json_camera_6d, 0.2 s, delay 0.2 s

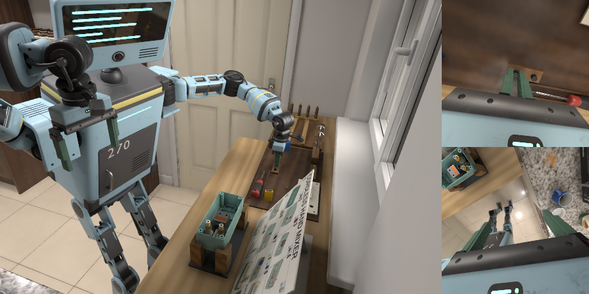R -284 12 655, -2 87 50, -55 41 -73, 110. L 255 72 1341, -2 86 51, -32 47 -82, 10. Base. Camera 760, 2 -87 -50
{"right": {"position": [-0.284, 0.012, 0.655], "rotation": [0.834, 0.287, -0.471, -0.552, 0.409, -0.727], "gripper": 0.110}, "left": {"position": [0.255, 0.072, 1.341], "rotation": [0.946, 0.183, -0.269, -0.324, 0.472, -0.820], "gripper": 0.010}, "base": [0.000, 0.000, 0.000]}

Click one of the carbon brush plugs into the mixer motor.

{"right": {"position": [-0.284, 0.013, 0.655], "rotation": [0.834, 0.287, -0.471, -0.552, 0.409, -0.727], "gripper": 0.110}, "left": {"position": [0.248, 0.058, 1.317], "rotation": [0.946, 0.182, -0.269, -0.324, 0.472, -0.820], "gripper": 0.000}, "base": [0.000, 0.000, 0.000]}
